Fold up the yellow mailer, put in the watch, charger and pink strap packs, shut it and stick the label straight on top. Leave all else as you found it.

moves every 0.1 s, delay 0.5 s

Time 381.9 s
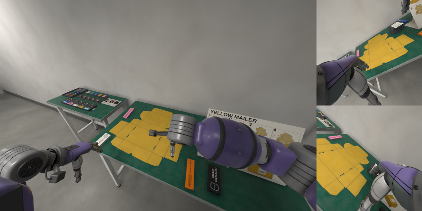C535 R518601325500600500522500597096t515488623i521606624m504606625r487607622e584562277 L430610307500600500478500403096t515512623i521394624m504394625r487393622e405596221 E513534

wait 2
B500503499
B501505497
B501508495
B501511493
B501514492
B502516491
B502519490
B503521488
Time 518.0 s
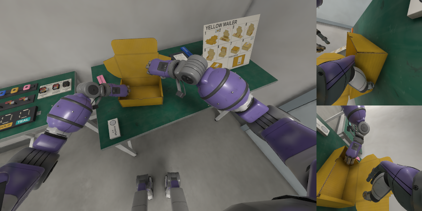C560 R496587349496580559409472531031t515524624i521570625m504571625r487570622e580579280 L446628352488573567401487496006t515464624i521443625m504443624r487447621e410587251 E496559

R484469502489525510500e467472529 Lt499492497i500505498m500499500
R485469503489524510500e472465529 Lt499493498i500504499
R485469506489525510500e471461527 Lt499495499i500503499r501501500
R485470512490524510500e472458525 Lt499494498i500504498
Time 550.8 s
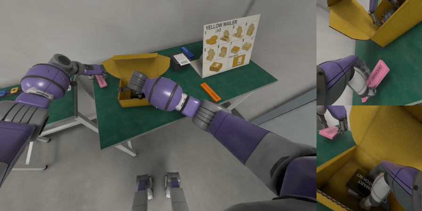C560 R474626348500600500490500599070t515504624i521589625m504590625r487589622e543580288 L408622373480593532415500447034t515479624i521428626m504432625r487436622e409565277 E496559

R553484506501501501500e547498498 L531478462503484495500
R568496509501501502500e558501490 L540476470502482495500m500503499
R571499510501502502500e560499486 L547478478500481495500t500489498
R568501513500502502500e554495485 L551483489498480497500
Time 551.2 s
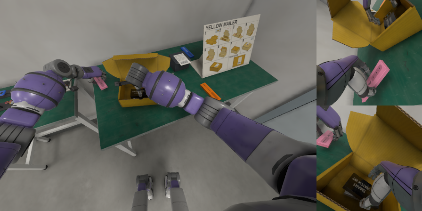C560 R476611347499600500490500599070t516504624i521589625m504590625r487589622e547577290 L412617361477591533424504435034t516479624i521429626m504432625r487436622e397571259 E496559

R565502519e547491485 L553488496497479500500
R559503528e535487491 L556493501497478502500
R549504535499499498500 L557497503497479504500
R535503535499498497500 L558500504498479505500
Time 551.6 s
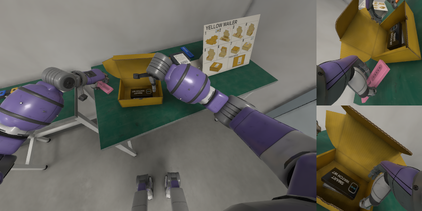C560 R504607350497600503492497600070t516504624i521589625m504590625r487589622e568577287 L429607347474592529445511417034t516479624i521429625m504432625r487436622e395575248 E496559

R523502529499498497500 L557501505499479507500
R512501517499499498500 L555502505500479508500
L554503505499479508500
L541513504499484507500
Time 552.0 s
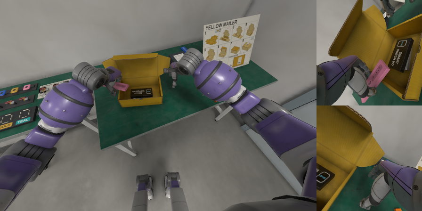C560 R525608360497600501492498600070t516504624i521589625m504590625r487589622e583572284 L448605347466592517469506405034t516479624i521429625m504432625r487436622e414585259 E496559

L524523502500490505500
L508527501
R499500500 L502523500t499491499i500506499
L500518500t499492499m500502500
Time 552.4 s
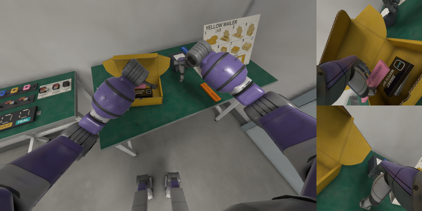C560 R531608368500600500490500599070t516504624i521589625m504590625r487589622e582569287 L473606348452588502502503400034t516479624i521429625m504432625r487436622e442587272 E496559

L500515500t499493499i500505499
L500510500t500497500i500502500m500501500
Lt501500500i499500500m500500499
Lt501501500i500499500m500499500r500499500
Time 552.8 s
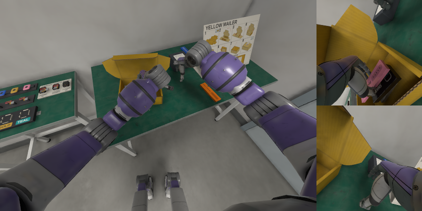C560 R531608368500600500490500600070t516504624i521589625m504590625r487589622e582570286 L477615349449586499508504400034t516479624i521429625m504432625r487436622e451588273 E496559

Lt501501500i500498500m500498500r500497500
Lt501502500i500498500m500497500r500496500
Lt500504500i500496500m500494500r500494500
Lt500508500i500492500m500489501r500488500
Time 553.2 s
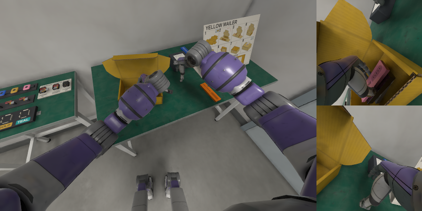C560 R531609368500600500490500600070t516504624i521589625m504590625r487589622e582570286 L477619349449586499507504400035t515480625i521428626m504432625r487436622e450589271 E496559

Lt499506500r500487500
Lm500494500
hold
hold
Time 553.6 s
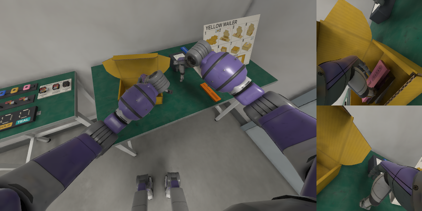C560 R531609368500600500490500600070t516504624i521589625m504590625r487589622e582570286 L477619349450586499507504400041t516482625i521425626m504428625r487431622e450589271 E496559

hold
hold
hold
hold
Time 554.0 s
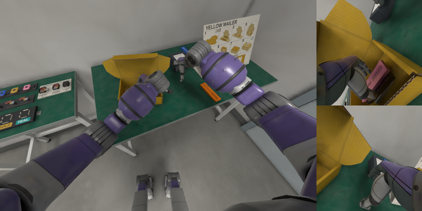C560 R531609368500600500490500600070t516504624i521589625m504590625r487589622e582570286 L477619349450586499507504400055t515488625i521418626m504419625r487419622e450589271 E496559

R499498497503498499500t499496500i500504500m500504500r500505500 L500486497e496497505
R499496494507495498500t499492500i500508500m500508500r500508500 L499472494500501500500t500502500i500498500m500498500r500497500
R498494490511493496500m500507500 L495466493504506502500t500507500i500493500m500492500r500492500
R497492488514490495500t500496500 L490471494508512503500t500513500i500487500m500487500r500487500
R497492487514488494500 L486482496510516505500t500513500i500487500m500487500r500487500
R497492488515487494500 L485490497510518505500
R497493489515486494500 L486494498510518506500
R497494489514485494500 L486495498510518506500
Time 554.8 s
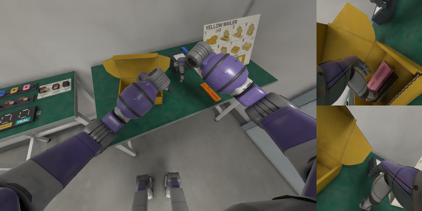C560 R531607367502600506486494599081t515499624i521595625m504595625r487595622e586570283 L477612347450586501506504400057t515489625i521417626m504418625r487417622e447588272 E496559

R497494491513485493500 L485495498510518506500
R496494492513485493500 L484495498510518506500e456490483
R496494494513485493500 L484495499509518507500
R496495494513485493500 L483495500509518507500
